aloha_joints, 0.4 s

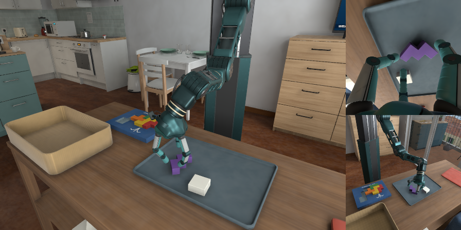R joints 20 39 60 -31 -74 -129, 580 -243 63, 0 0 -100, -35 94 0, 75, tips 0 -20 153, 71 41 152, -30 17 152. Torso joints 671. Base. Camera 1151 -173 475, -90 -10 -42, -10 99 -2
[0.355, 0.687, 1.056, -0.533, -1.287, -2.248, 0.50, 0.000, -0.020, 0.153, 0.071, 0.041, 0.152, -0.030, 0.017, 0.152, 0.671, 0.000, 0.000, 0.000]

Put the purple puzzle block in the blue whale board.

[0.354, 0.685, 0.968, -0.553, -1.215, -2.190, 0.50, 0.000, -0.021, 0.153, 0.071, 0.041, 0.152, -0.030, 0.018, 0.152, 0.671, 0.000, 0.000, 0.000]
